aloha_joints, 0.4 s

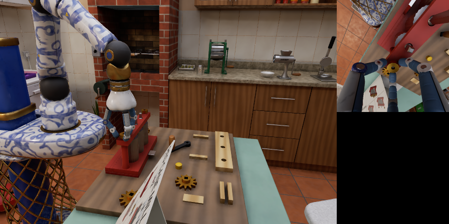R joints 53 15 32 113 -9 54 -25, 419 -167 174, 1 0 -100, 99 15 1, 32, tips 0 -24 147, 21 12 147, -21 12 147. Torso joints 525. Base. Camera 688 -783 496, -18 92 -35, 98 20 1
[0.931, 0.260, 0.564, 1.972, -0.162, 0.950, -0.435, 0.22, 0.000, -0.024, 0.147, 0.021, 0.012, 0.147, -0.021, 0.012, 0.147, 0.525, 0.000, 0.000, 0.000]

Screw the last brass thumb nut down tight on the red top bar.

[1.068, 0.288, 0.725, 1.969, -0.219, 0.961, -1.251, 0.22, 0.000, -0.023, 0.147, 0.021, 0.012, 0.147, -0.021, 0.012, 0.147, 0.525, 0.000, 0.000, 0.000]
